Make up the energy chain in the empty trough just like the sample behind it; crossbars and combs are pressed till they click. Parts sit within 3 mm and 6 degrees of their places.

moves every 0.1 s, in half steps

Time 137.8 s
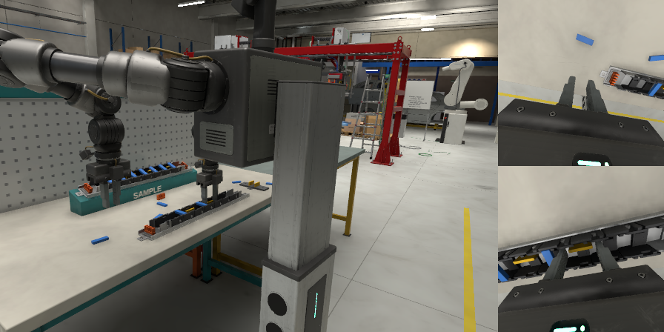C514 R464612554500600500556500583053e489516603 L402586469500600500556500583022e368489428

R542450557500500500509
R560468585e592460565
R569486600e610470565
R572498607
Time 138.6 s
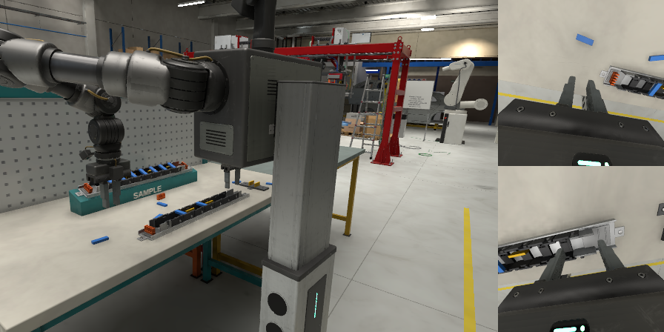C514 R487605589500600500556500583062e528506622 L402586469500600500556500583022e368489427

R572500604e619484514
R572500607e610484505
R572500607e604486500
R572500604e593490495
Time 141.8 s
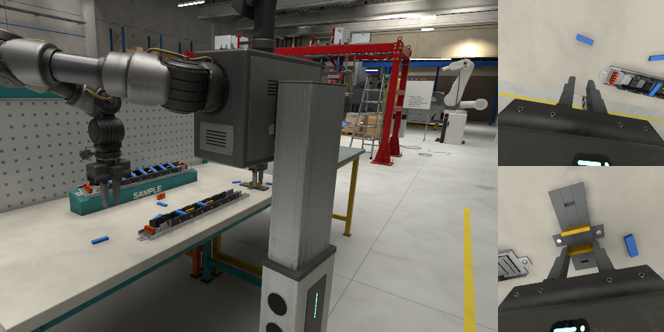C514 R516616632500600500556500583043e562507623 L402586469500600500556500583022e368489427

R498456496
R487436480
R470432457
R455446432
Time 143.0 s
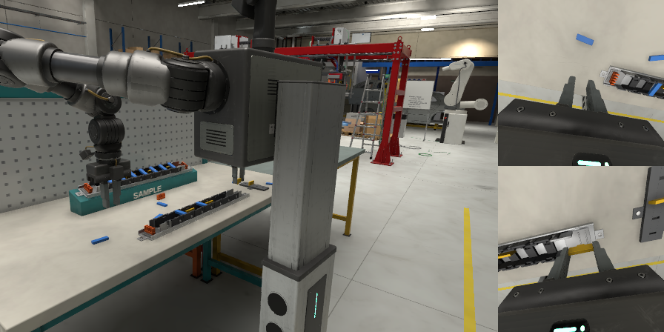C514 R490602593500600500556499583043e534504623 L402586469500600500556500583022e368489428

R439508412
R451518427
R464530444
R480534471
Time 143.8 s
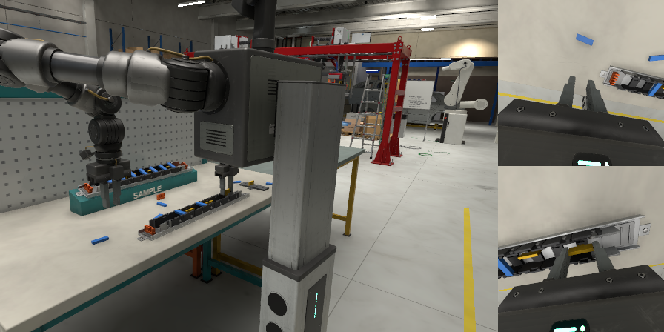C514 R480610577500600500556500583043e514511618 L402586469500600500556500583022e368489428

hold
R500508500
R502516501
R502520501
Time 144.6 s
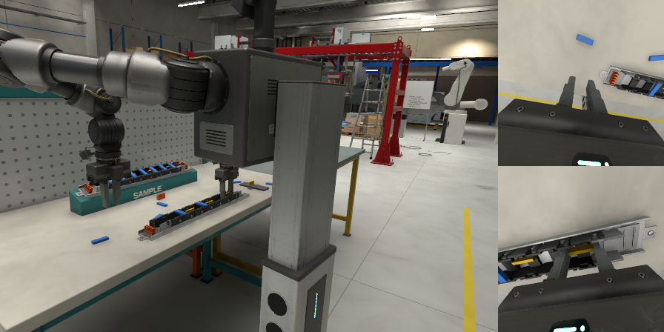C514 R480614577500600500556500583043e514515617 L402586469500600500556500583022e368489428

R500510500
R500506500
hold
hold
R500500500500500500510
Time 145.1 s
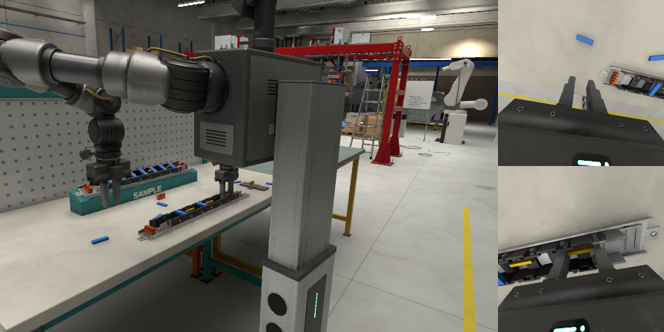C514 R480615577500600500556500583043e514516617 L402586469500600500556500583022e368489428

hold
hold
hold
hold
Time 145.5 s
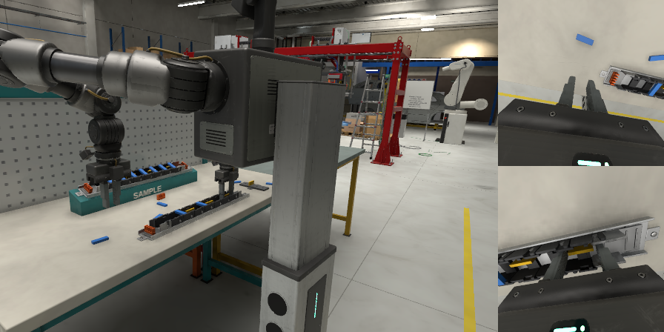C514 R480616577500600500556500583053e514516617 L402586469500600500556500583022e368489428

hold
hold
hold
R501476498
R505454503
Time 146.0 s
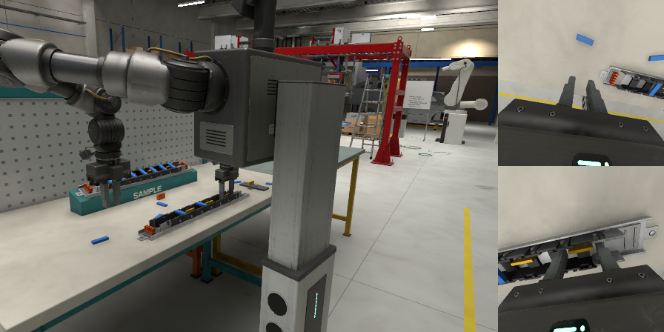C514 R480615577500600500556500583053e514515617 L402586469500600500556500583022e368489428

R522442528500498500500
R545452557500494500480e571450526
R564470583500492500500
R573488594500490500500
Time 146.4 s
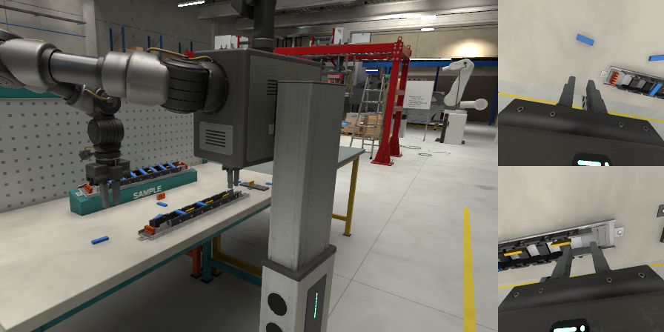C514 R488605588500600500553500585033e526506622 L402586468500600500556500583022e368489427

R579498599500490500500
R577500598500488500500
R577500598500488500500
R577500598500488500500
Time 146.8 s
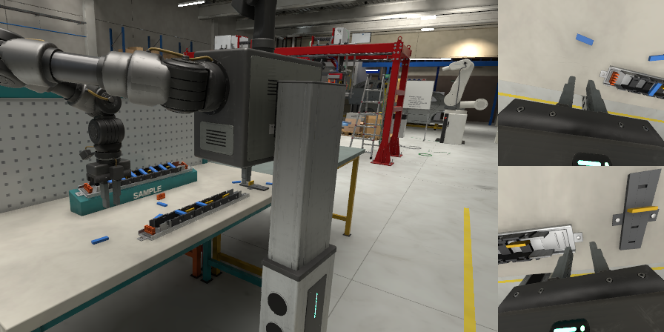C514 R503605608500600500546500589033e549504624 L402586469500600500556500583022e368489427

R577498598500488500500e594486490
R577498598500488500500e581486487
R577500598500488500500e570486487
R577500598500488500500e565492484
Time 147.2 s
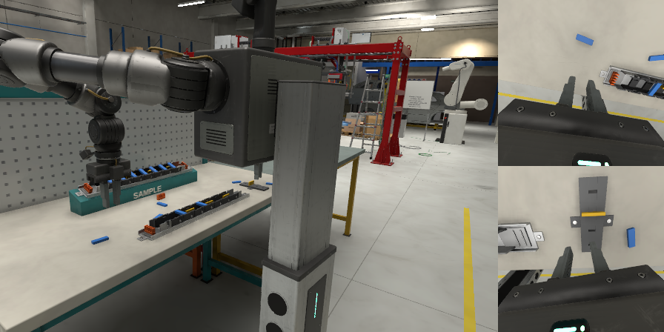C514 R517605627500600499539501592033e566502622 L402586469500600500556500583022e368489428

R576504597501488498500
R573508594501488498500
R564522583503490499500
R553534566502492501500
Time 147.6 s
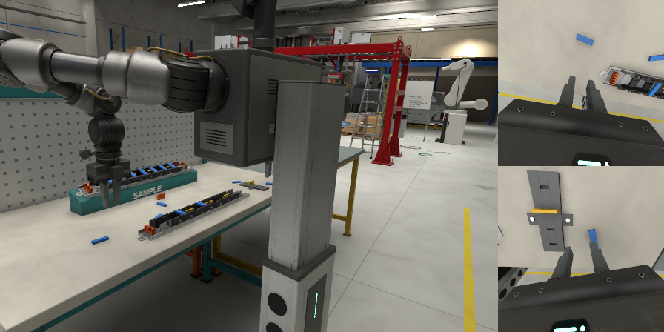C514 R530608644500600500532500595033e574502620 L402586469500600500556500583022e368489428

R533542542
R515540521500496500500
R503526507
hold
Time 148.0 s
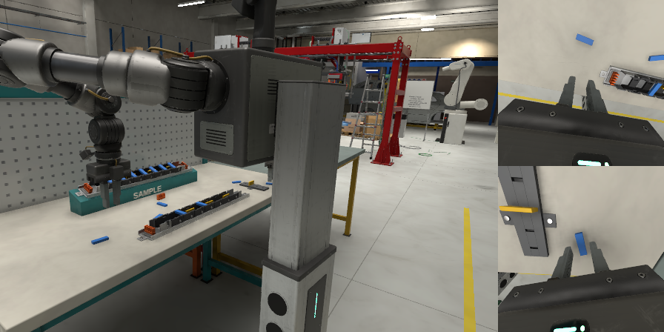C514 R533614648500600499530501595033e572505621 L402586469500600500556500583022e368489428

hold
hold
hold
R500510500
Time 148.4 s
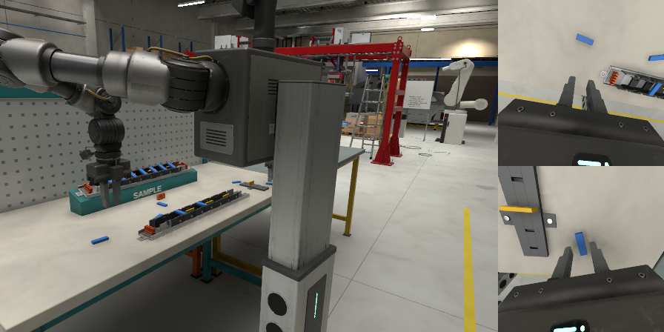C514 R533614648500600500530500595033e572506621 L402586469500600500556500583022e368489428

R502520501
R503524499
R500520500
R498514499
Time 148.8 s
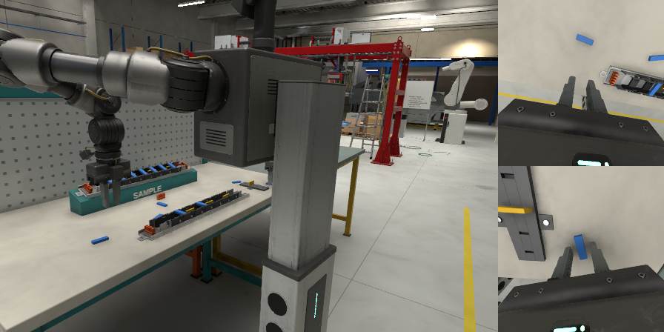C514 R534618648500600500530500595033e571507621 L402586469500600500556500583022e368489428

R500510500
hold
R500502500
hold
R500500500500500500467
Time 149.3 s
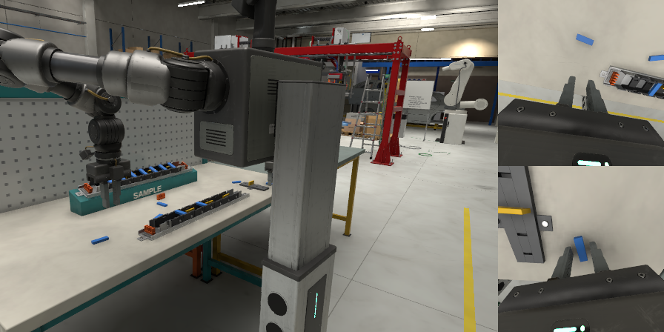C514 R534619648500600500530500595033e570508621 L402586469500600500556500583022e368489428

hold
hold
hold
hold
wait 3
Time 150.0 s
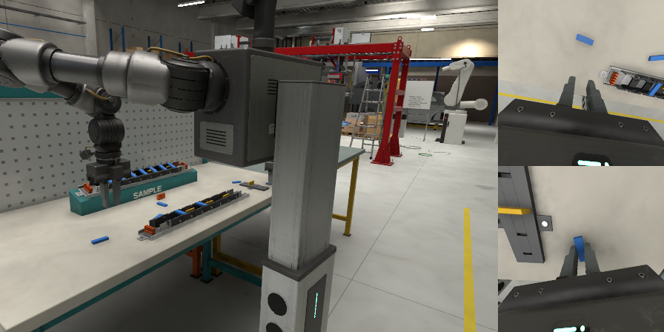C514 R534619648500600500530500595014e570508621 L402586469500600500556500583022e368489428

R500476500
R498452496
R485428479500502500500
R468426454500504500500
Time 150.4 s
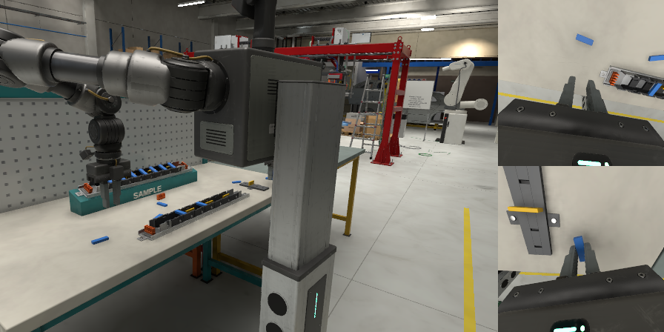C514 R532610646500600500531500595014e573505620 L402586469500600500556500583022e368489428

R449442430500506500500
R435466412500506500500
R429488403498506499500
R425496401498506499500
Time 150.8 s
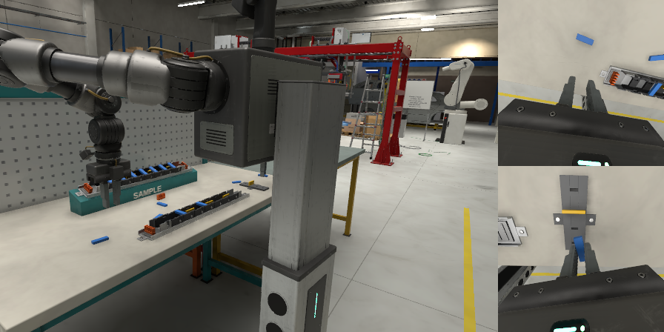C514 R520604630500600501534500594014e573502621 L402586469500600500556500583022e368489428

R427500402498508499500e437500517
R426500399500508500500e426500517
R427500398500508500500
R426500399500506500500
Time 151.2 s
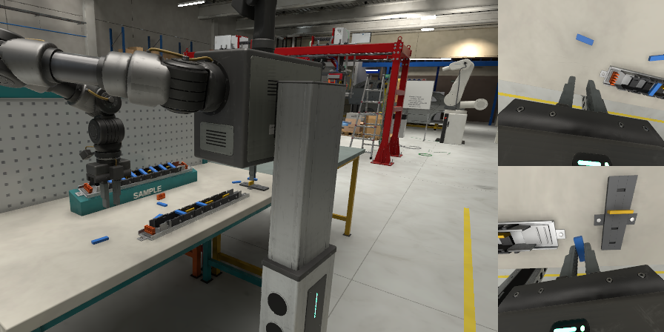C514 R507604610500600501539499592014e559503624 L402586469500600500556500583022e368489428

R426502399498506499500
R427500402497508501500
R428500400497508501500e383510495
R428500400500508500500e373508488
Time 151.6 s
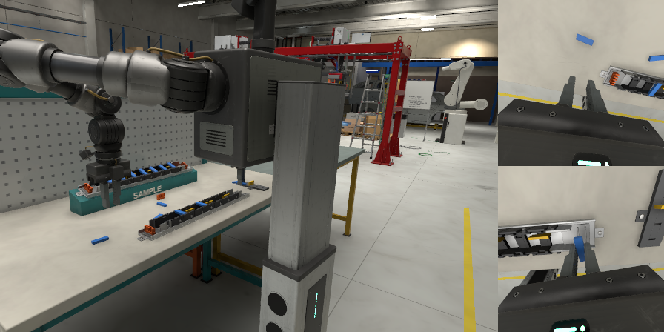C514 R493604591500600500544500590014e539506624 L402586469500600500556500583022e368489428

R426500399500508500500
R428500400500508500500
R427498402500508500500
R427500402500508500500
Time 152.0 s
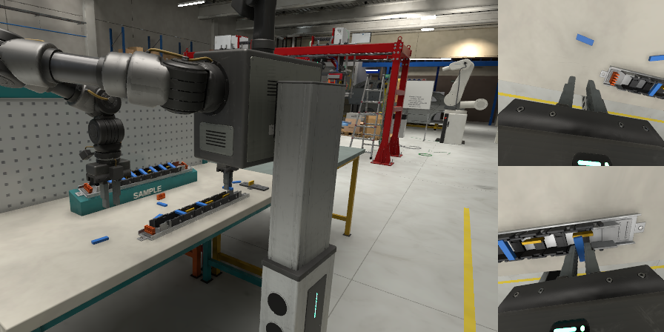C514 R480604572500600500548500588014e513508618 L402586469500600500556500583022e368489427

R428500400500506500500
R428500400499506502500e380506432
R428500400500506500500e379492422
R427500402500508500500e385482416
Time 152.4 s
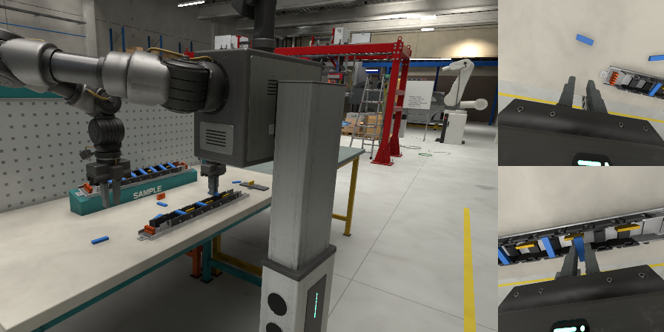C514 R466604553501600500552500585014e490509605 L402586469500600500556500583022e368489428

R429500403500506500500e397492412
R431500407499506502500e416500416
R438506414
R449510428499504502500
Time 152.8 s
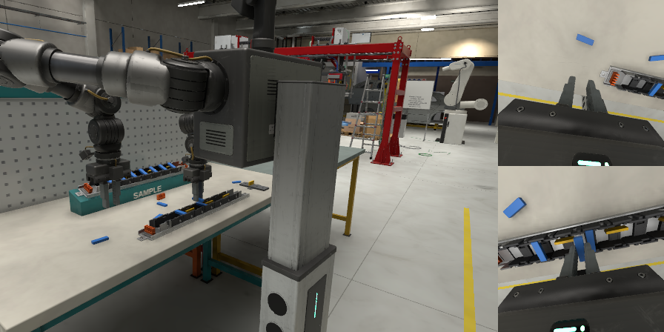C514 R454605535500600500555500583014e473509589 L402586469500600500556500583022e368489428

R465518450
R479522470500502500500
R490516489
R497508498
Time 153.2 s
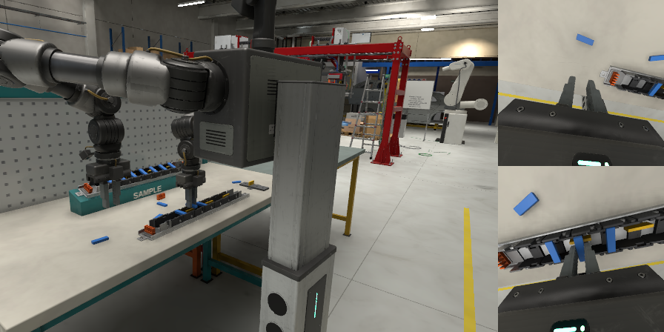C514 R450608530501600500556500583014e468513581 L402586469500600500556500583022e368489428

hold
hold
hold
R501502498
R503504499
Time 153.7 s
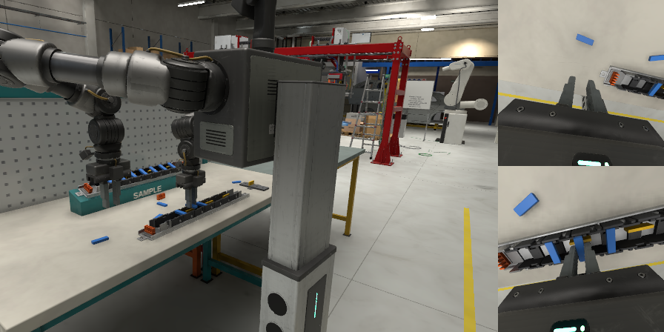C514 R450608530500600500556500583014e468513581 L402586469500600500556500583022e368489428

R503506499500502500500
R502506501
R500508500
R500510500
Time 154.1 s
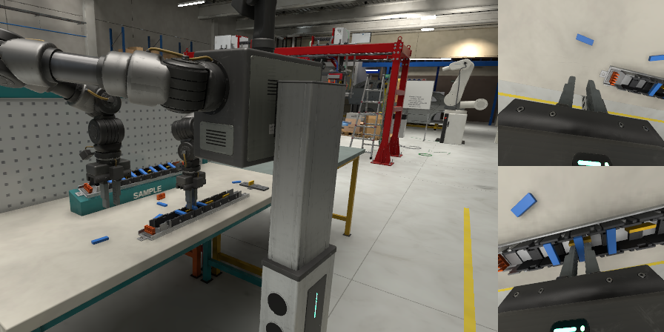C514 R450610530501600500557500582014e468514581 L402586469500600500556500583022e368489428

hold
hold
hold
R500506500
R500512500
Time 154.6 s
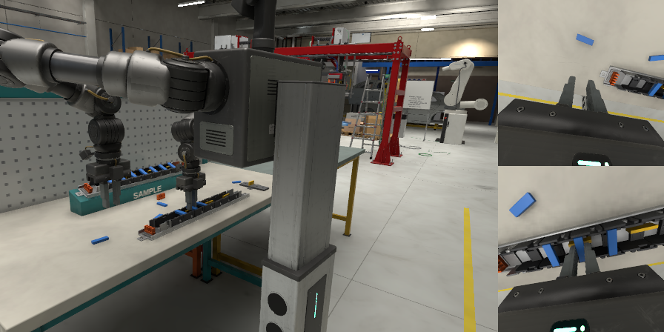C514 R450611530500600500557500582014e468515581 L402586469500600500556500583022e368489428

R500516500
R500522500
R500520500500500500500
hold
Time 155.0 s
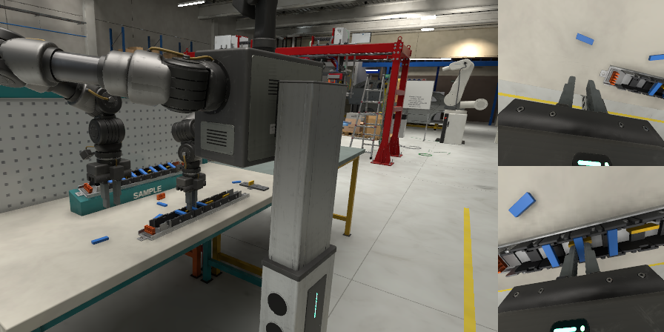C514 R450611530500600500557500582014e468515581 L402586468500600500556500583022e368489428

R500514500
R500506500
R500500500
R500496500
